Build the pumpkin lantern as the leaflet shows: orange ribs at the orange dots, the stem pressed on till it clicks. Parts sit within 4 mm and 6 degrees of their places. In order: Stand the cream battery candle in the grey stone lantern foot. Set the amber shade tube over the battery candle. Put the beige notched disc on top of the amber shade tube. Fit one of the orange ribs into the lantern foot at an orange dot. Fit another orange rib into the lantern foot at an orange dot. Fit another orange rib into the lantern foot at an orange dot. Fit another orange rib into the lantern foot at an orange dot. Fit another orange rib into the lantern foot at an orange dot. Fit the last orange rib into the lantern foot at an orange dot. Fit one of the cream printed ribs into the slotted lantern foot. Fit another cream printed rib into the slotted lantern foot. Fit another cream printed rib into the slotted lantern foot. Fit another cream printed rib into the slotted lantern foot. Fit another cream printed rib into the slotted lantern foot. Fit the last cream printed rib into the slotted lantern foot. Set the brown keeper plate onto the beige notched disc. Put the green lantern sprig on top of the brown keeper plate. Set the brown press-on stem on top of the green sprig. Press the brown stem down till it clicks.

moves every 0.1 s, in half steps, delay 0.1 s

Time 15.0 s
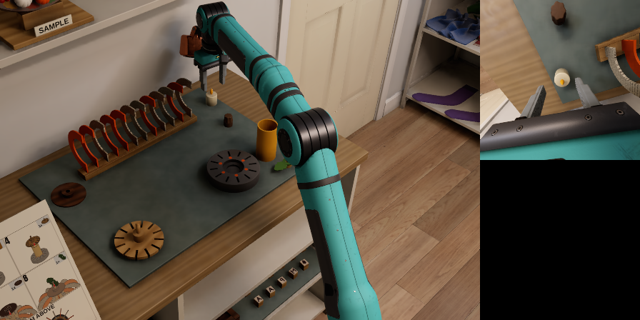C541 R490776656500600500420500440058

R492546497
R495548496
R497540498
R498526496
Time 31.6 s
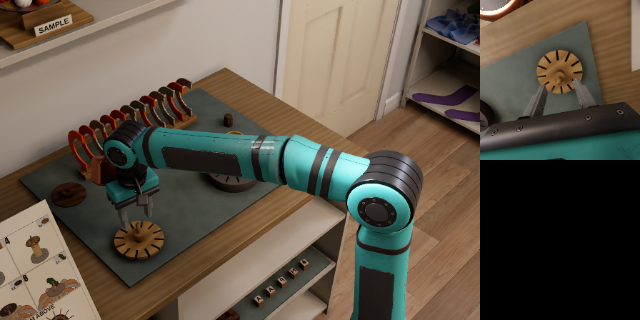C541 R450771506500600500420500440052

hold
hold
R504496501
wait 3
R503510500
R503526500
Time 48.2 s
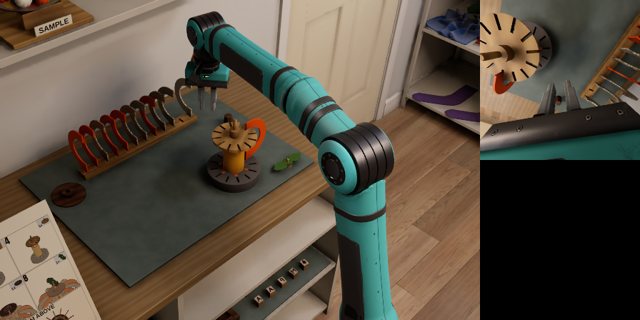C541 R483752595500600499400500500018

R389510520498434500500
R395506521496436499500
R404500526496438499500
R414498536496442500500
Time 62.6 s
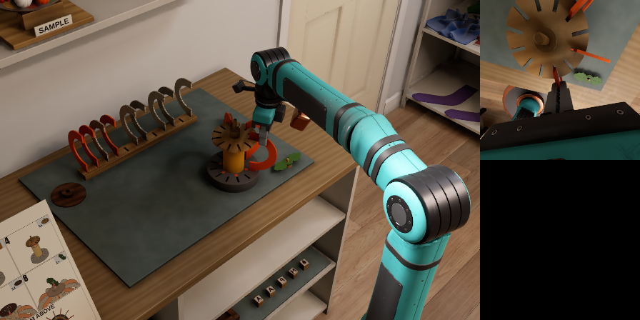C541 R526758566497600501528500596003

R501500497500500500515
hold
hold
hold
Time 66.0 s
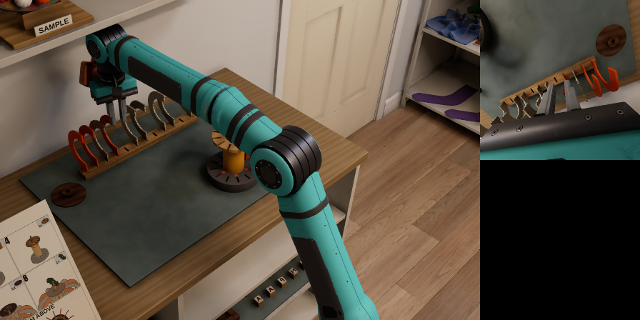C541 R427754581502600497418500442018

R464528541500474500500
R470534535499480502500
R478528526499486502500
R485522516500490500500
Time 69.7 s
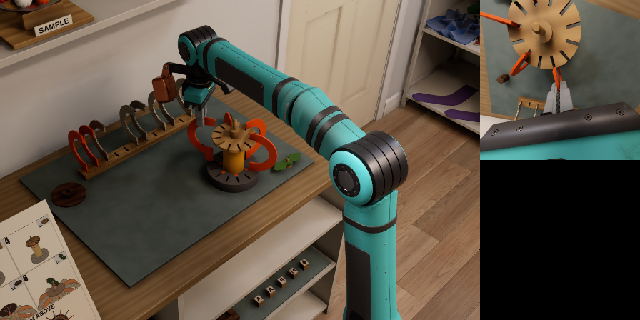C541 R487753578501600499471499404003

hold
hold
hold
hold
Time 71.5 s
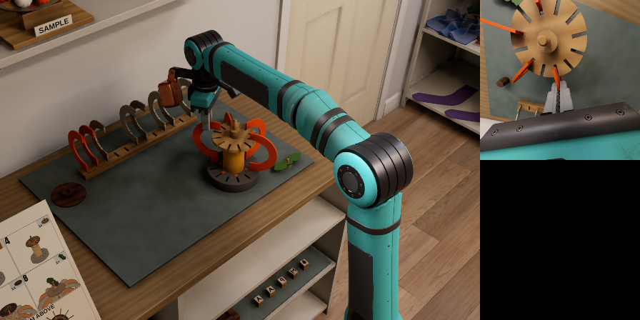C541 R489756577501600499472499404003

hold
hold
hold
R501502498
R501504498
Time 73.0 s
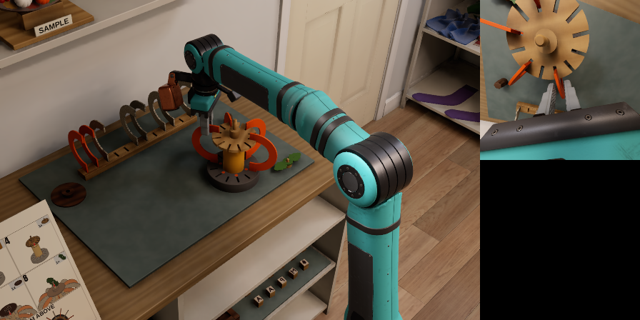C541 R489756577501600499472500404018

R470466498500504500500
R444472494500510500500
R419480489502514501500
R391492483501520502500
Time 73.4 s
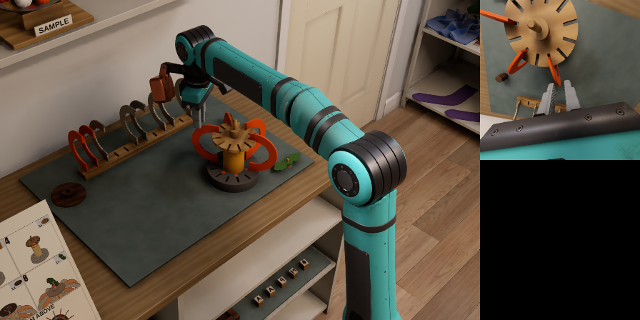C541 R480751577501600499467500405018

R373500477501522502500
R363506472500524500500
R359510471500524500500
R362510470500524500500
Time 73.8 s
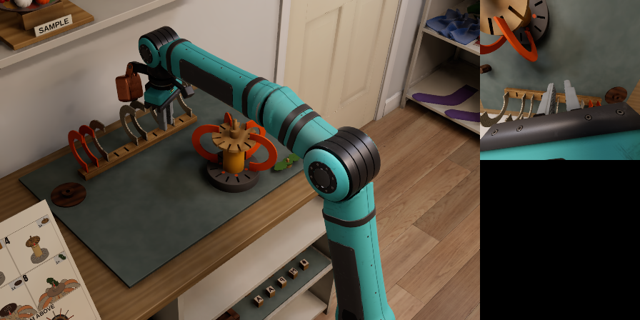C541 R456752573501600500454500411018

R368508472500524500500
R371504473499524498500
R375500474497524499500
R386500486497522499500
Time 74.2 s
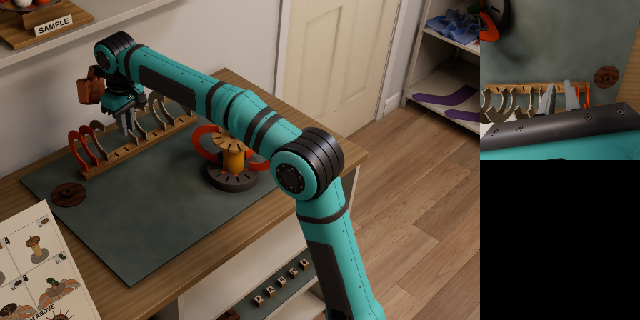C541 R432754568503600499441501419018

R401502501497520500500
R419512521499516498500
R433522536500514500500
R448528541500510500500
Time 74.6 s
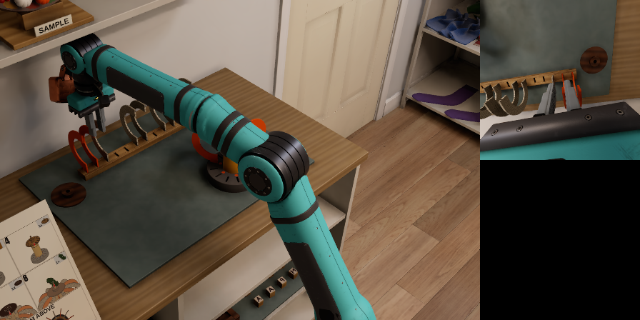C541 R415756570503600498433501426018

R459528541499508501500
R471524531499506501500
R482518521
R493508510
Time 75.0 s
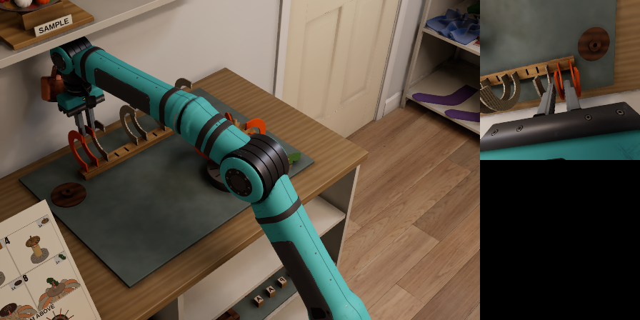C541 R409761576503600497429500429018

R499500504501500501482
hold
R503496500
hold
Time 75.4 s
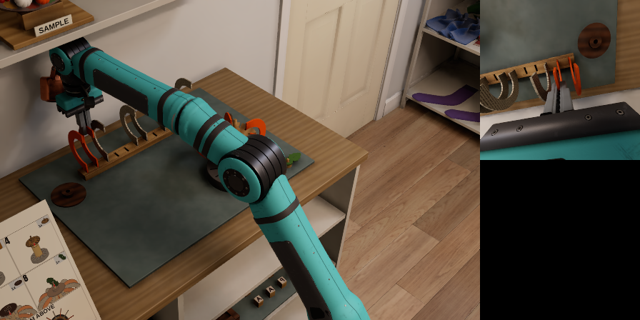C541 R408762577503600497429500429003

R503496500500500500500
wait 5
R504496501
hold
hold
hold
R506492497503500503500
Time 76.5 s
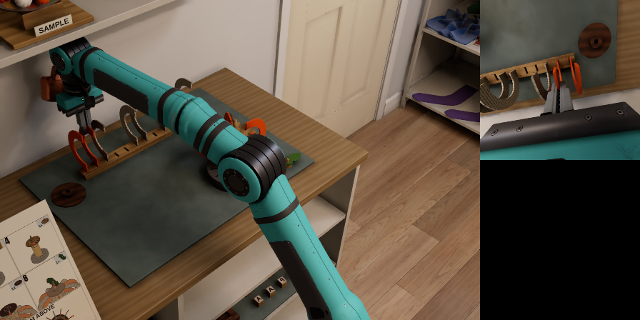C541 R408761577503600497429500429003

R507484496504500504500
R507468496
R506458497
R510462493500492500500
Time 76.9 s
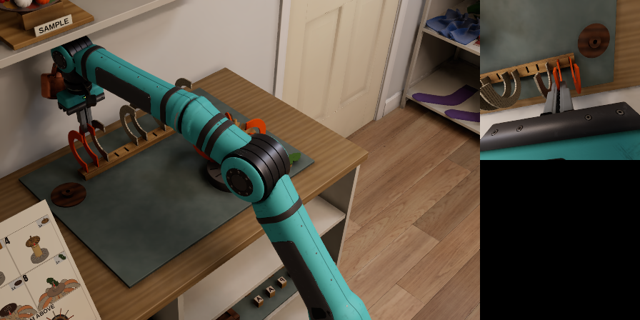C541 R409757577501600499429500429003

R523470486500482500500
R544482473500468500500
R562490464501454501500
R577494462501442502500
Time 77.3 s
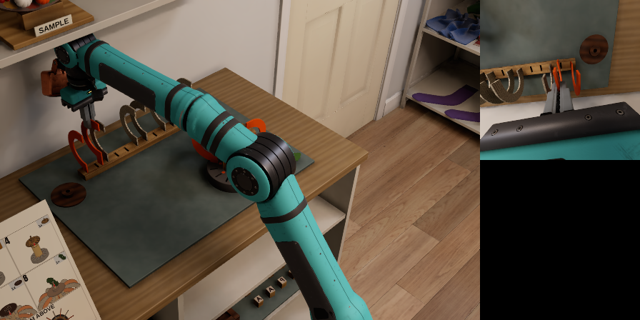C541 R415754573501600499443500418003

R586496466501434502500
R594496472500432500500
R599496477498432501500
R602494479498430501500
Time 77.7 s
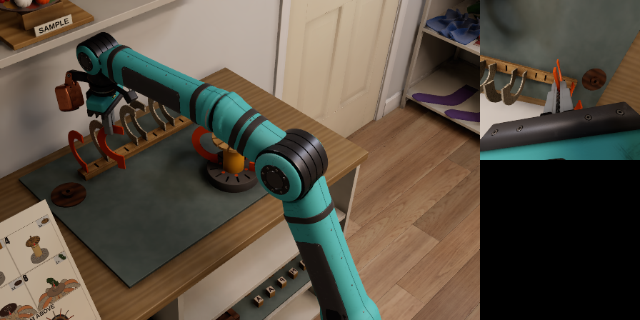C541 R431754567501600500481500402003

R604492480500428500500
R605490477500426500500
R609490478500424500500
R611490478500424500500
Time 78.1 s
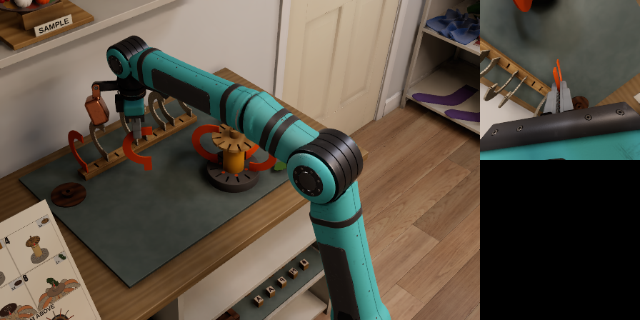C541 R450753563500600500527500404003

R610490479500424500500
R610488481500424500500
R608488480500424500500
R610488479500424500500
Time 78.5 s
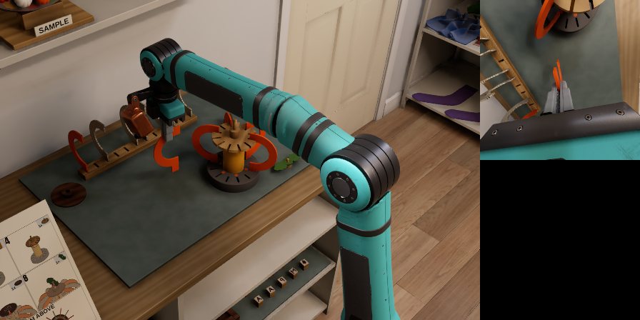C541 R469752560500600500568501427003

R608490478500424497500
R608492480500426497500
R604494480501428497500
R598498482500432500500
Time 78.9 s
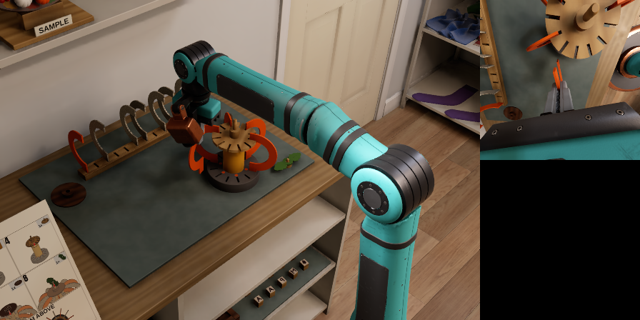C541 R488751556500600501594500466003

R591502482500436500500
R583506486500442498500
R575508487502448498500
R566508491502454498500
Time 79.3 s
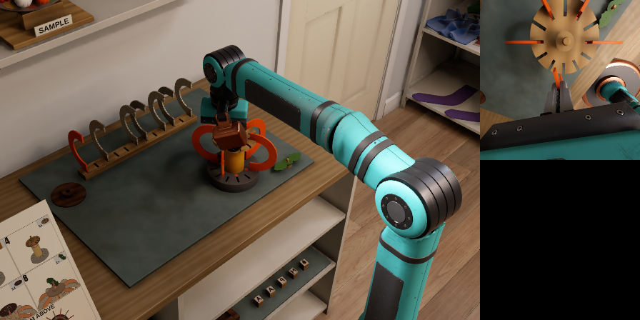C541 R504752554500600500600500503003

R556506494502462500500
R541504496502472500500
R527500498502482500500
R515500497
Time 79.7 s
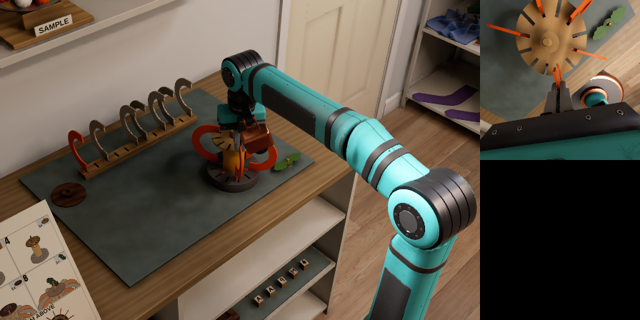C541 R512753553499600502597500523003

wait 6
R500498498
hold
hold
R500500498
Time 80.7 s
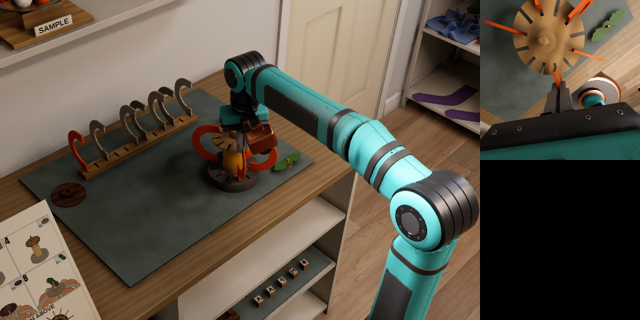C541 R512753553499600502597500524003

R500504500501500502500
R500506500
R500508498
R500512498
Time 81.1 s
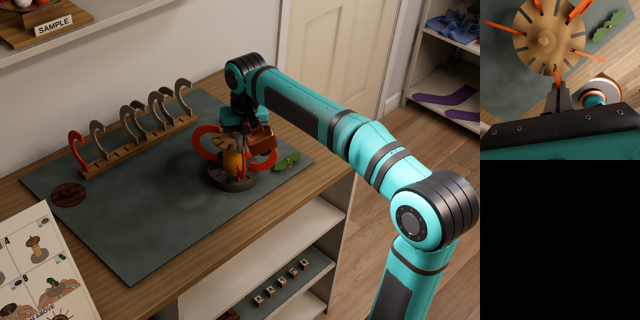C541 R512754553498600502597501524003

R499516498
R500516498
R500512498
R500506498
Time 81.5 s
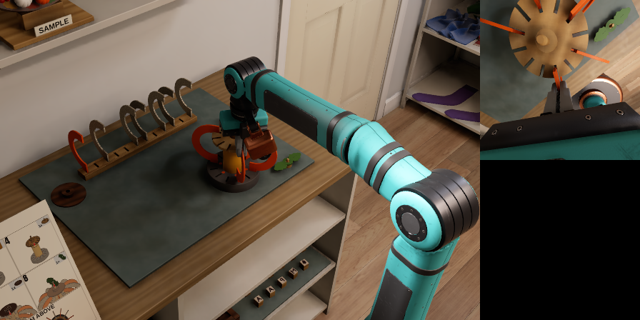C541 R512757553498600502597501524003

hold
hold
hold
R500502498
R502504499
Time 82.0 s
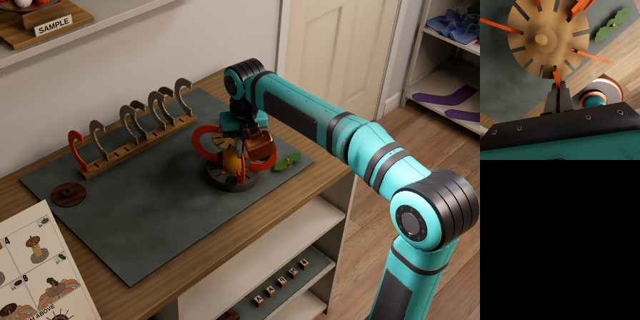C541 R512758553499600502597501524003

hold
R502500499500500500515
R500498498
hold
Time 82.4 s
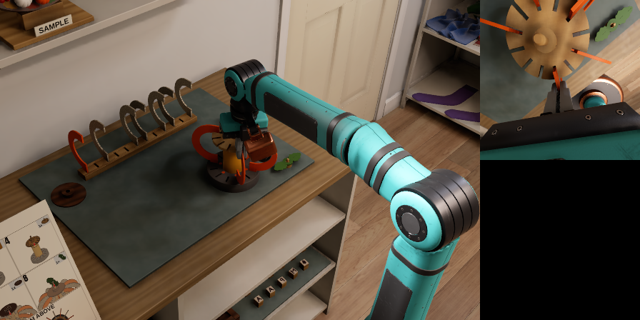C541 R512759553499600503597501524018

hold
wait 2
R502484499
R500470498500504498500
R498460500500512498500
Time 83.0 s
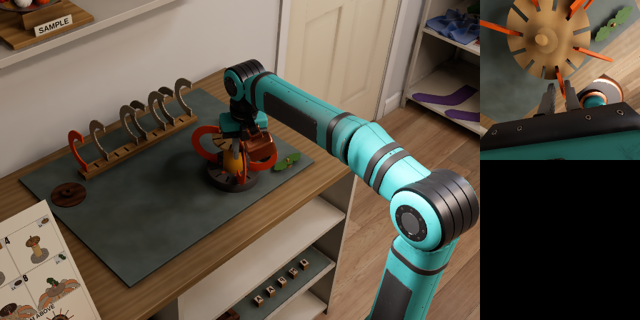C541 R512757553499600502597501524018

R492458500500520498500
R479464504500534500500
R462470506498546500500
R443482509498562500500
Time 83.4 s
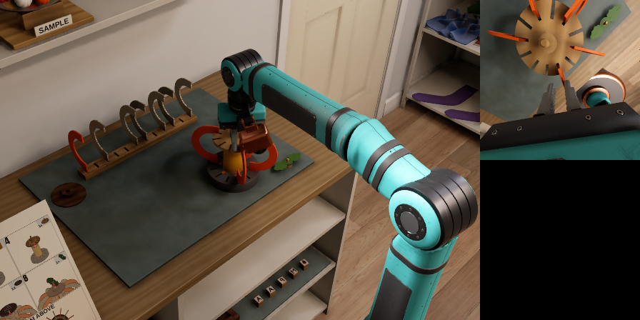C541 R510751553500600503600500509018

R426490511498574500500
R412498509498582502500
R408502511498584502500
R404504510501586502500
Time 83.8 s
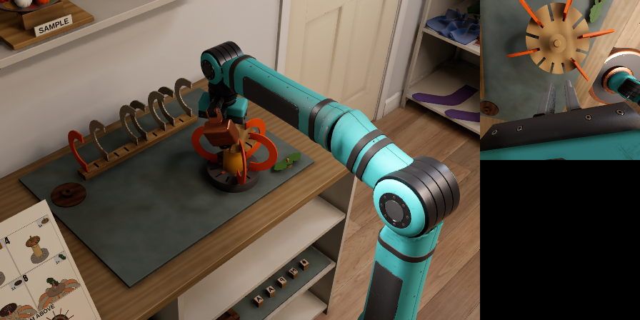C541 R496749556501600501593500463018

R405504510501584502500
R402504507499584503500
R400506507498582501500
R397506507499580501500
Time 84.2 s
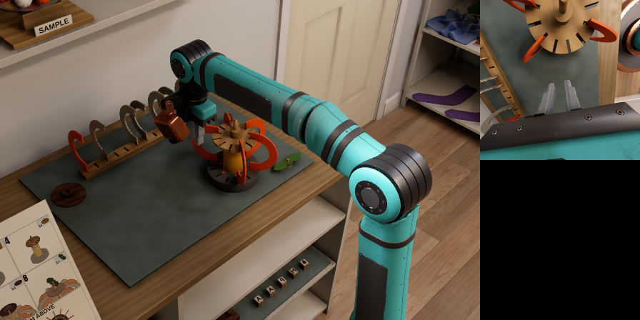C541 R478750557501600500562500421018

R395508506500578500500
R390506504502576501500
R386506503502572501500
R382506503500568500500
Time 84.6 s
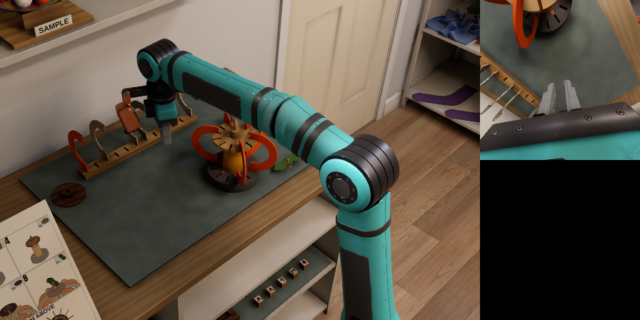C541 R458752559501600500517500402018

R381506504500564498500
R380506503500562496500
R380506503500558496500
R381504505499556496500
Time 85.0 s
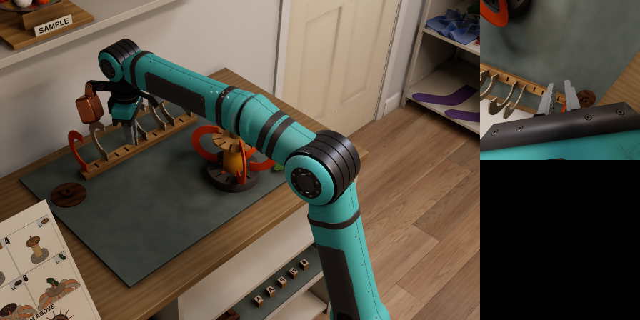C541 R436753560503600499477500403018

R384502510499554496500
R393496517499552496500
R404492526499546498500
R423498536501538502500
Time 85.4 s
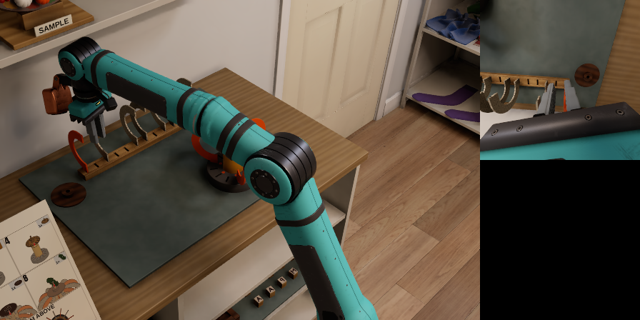C541 R415754562506600497446500416018

R442510539502528503500
R461526537501520504500
R471536531501516504500
R481536523
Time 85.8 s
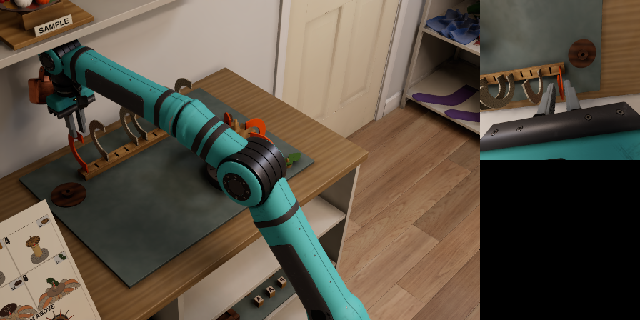C541 R404757568504600496432500426018

R489524514501506501500
R496512507
R500504503501502501482
hold
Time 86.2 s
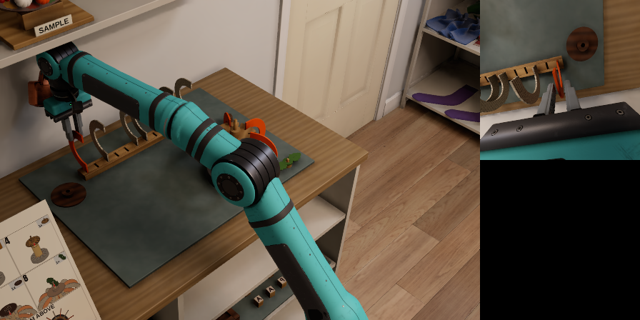C541 R402761571503600497429500429018

hold
R503496500500500500500
hold
hold
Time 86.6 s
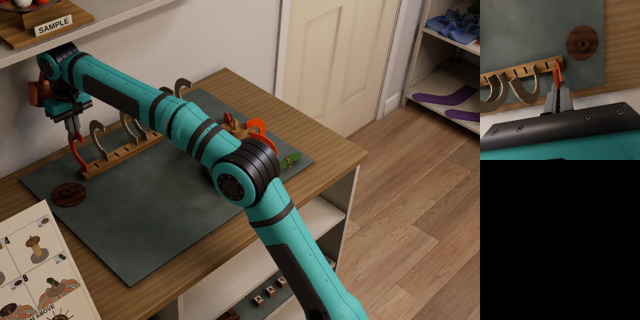C541 R402762571503600497429500429003

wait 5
R506490497501500501500
R507484496504500504500
R507468496
R508458497
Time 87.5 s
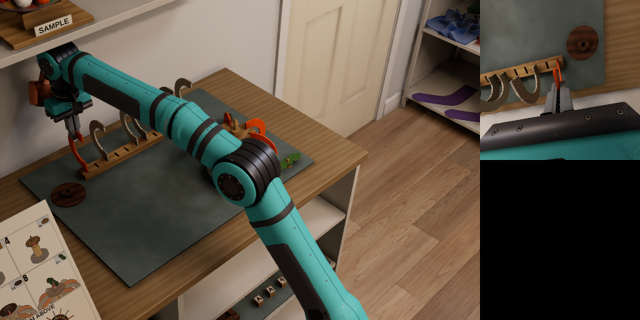C541 R402760571502600499429500429003

R517458497500494500500
R531468494500486500500
R558482490500474500500
R581492487500464500500
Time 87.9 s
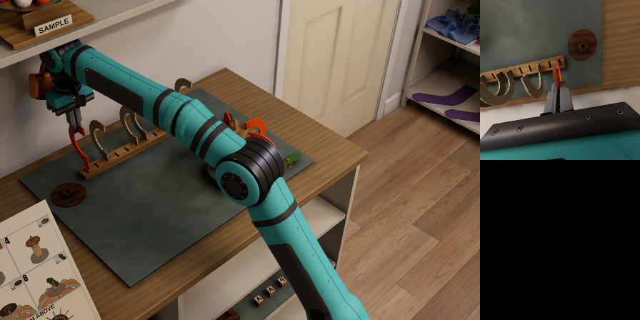C541 R406754570501600499433500426003

R600496484500454500500
R611496483500448500500
R616496484500446500500
R617496485500444500500
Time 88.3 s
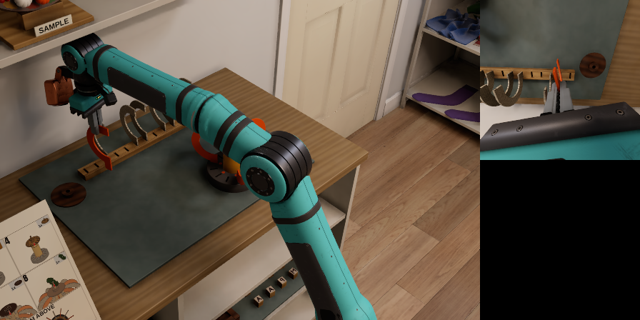C541 R423754567501600500457500410003

R617494484500444500500
R619494484500442500500
R622492484500442500500
R625490483500440500500
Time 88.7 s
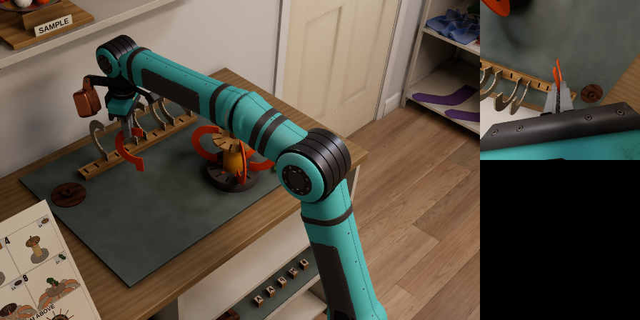C541 R444754565501600500492500400003

R625490483500440500500
R627490483500440500500
R624492482498440500500
R619492485499442498500
